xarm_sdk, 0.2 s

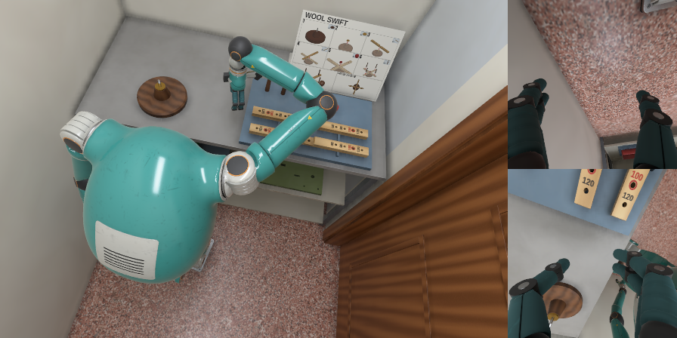R 420 -115 957, 0 1 -100, -88 -48 -1, 63, tips 0 -42 145, 12 38 146, -12 38 146. L -166 299 233, -27 -2 -96, -18 -98 7, 126, tips 0 75 145, 12 -74 147, -12 -74 147. Base. Camera -283 -289 1873, 44 3 -90, 29 -95 11
right.set_servo_cartesian([419.8, -114.7, 957.1, -179.6, 0.6, -61.3])
right.set_gripper_position(426)
right.move_thumb(0.0, -42.4, 145.0)
right.move_index(11.5, 38.0, 146.5)
right.move_middle(-11.5, 37.8, 146.3)
left.set_servo_cartesian([-165.9, 299.2, 233.3, 176.0, 14.9, -11.3])
left.set_gripper_position(850)
left.move_thumb(0.0, 75.1, 145.5)
left.move_index(11.5, -74.0, 146.6)
left.move_middle(-11.5, -74.0, 146.6)
base.move(0.0, 0.0, 0.0)

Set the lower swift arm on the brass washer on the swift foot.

right.set_servo_cartesian([418.3, -167.9, 955.5, -180.1, 0.5, -65.4])
right.set_gripper_position(430)
right.move_thumb(0.0, -40.7, 145.1)
right.move_index(11.5, 40.0, 146.2)
right.move_middle(-11.5, 40.0, 146.3)
left.set_servo_cartesian([-166.0, 299.2, 233.3, 176.0, 14.9, -11.3])
base.move(-0.1, -0.2, 0.0)
